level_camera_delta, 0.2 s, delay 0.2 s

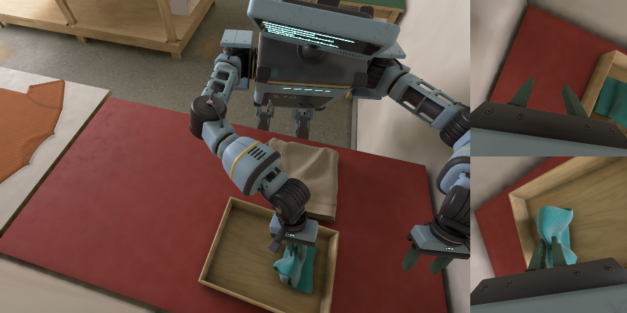R 167 707 128, 21 89 -40, -89 34 30, 13. L 461 661 85, -4 91 -42, -99 0 11, 57. Base. Camera 833, 0 85 53, 100 0 0

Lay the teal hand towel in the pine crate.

R474524509504500507494 L500500500 B500500500
